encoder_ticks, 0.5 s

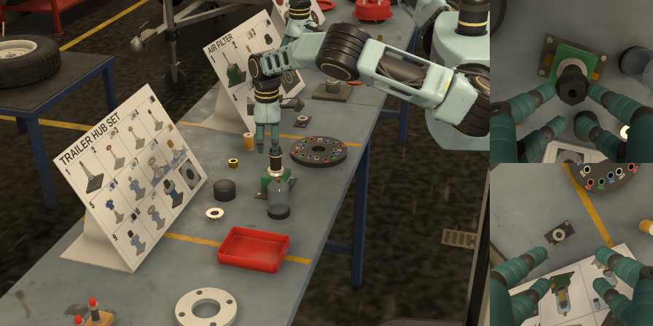R joints 129 71 -122 101 102 -93 -19, 453 -378 219, 0 0 -100, 69 72 0, 46, tips 19 -31 131, 19 31 131, -19 31 131, -19 -31 131. L joints 115 -2 -130 72 -50 64 150, 509 -16 126, 0 0 -100, -9 100 0, 30, tips 18 23 131, 19 -23 131, -19 -12 128, -19 13 128. Torso joints 724. Base. Camera 340 1418 904, 14 -86 -50, -99 -14 -4
3513,2860,662,3202,3208,993,1831,46,19,-31,131,19,31,131,-19,31,131,-19,-31,131,3355,2026,573,2863,1482,2781,3754,30,18,23,131,19,-23,131,-19,-12,128,-19,13,128,724,0,0,2048

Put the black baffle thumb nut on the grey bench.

3513,2860,662,3202,3208,993,1832,46,19,-32,131,19,31,131,-19,31,131,-19,-31,131,3295,2038,670,2850,1374,2838,3113,36,18,26,131,19,-27,131,-19,-25,130,-19,26,131,724,0,0,2048
